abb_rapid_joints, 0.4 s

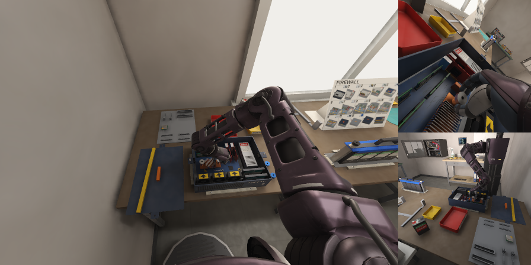R joints 92 21 -136 95 81 -81 172, 446 -186 61, 0 0 -100, -9 -100 0, 28, tips 12 19 105, 21 60 105, 5 60 105, -8 34 55, -18 33 50. Torso joints 745. Base. Head -12 48. Camera 128 -19 645, 65 -14 -74, -21 -98 0
MoveAbsJ [92.1,21.1,-136.3,95.3,81.1,-81.2,172.4], vmax, fine, tool0;
g_MoveTo 28.2;
Set_thumb [12.5,19.2,104.7];
Set_index [20.5,60.1,105.4];
Set_middle [4.8,59.9,104.7];
Set_ring [-8.0,33.5,55.3];
Set_little [-17.9,32.9,50.0];
Set_torso [745.2];
Set_base [0.0,0.0,0.0];
Set_head [-12.1,47.9];

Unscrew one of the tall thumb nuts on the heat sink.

MoveAbsJ [92.2,21.1,-136.4,95.8,80.5,-81.1,172.7], vmax, fine, tool0;
g_MoveTo 5.8;
Set_thumb [12.4,23.7,104.3];
Set_index [20.0,52.7,105.4];
Set_middle [5.3,52.5,105.4];
Set_ring [-8.0,33.6,55.4];
Set_little [-17.4,32.7,49.5];
Set_base [0.1,-0.2,0.0];
